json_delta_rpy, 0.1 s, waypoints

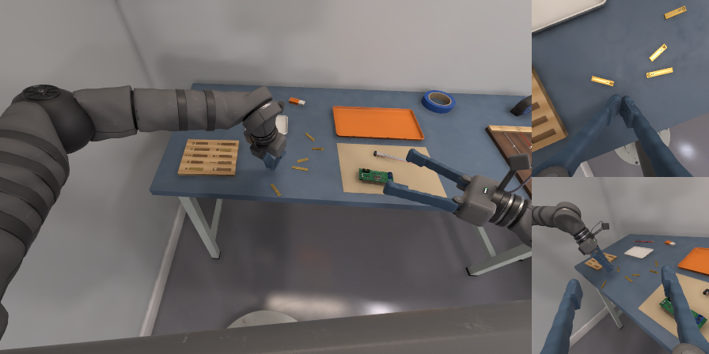R 393 -332 187, 69 70 -18, 69 -71 -14, 124. L 551 -62 45, 20 -16 -97, -63 -77 0, 0. Camera 93 -6 617, 58 -5 -81, -8 -100 0

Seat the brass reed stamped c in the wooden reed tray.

{"right": {"position": {"x": -0.1, "y": -0.1, "z": 0.0}}, "left": {"position": {"x": -7.9, "y": -50.4, "z": -7.7}, "rotation": {"roll": -5.7, "pitch": -6.5, "yaw": 17.9}}}
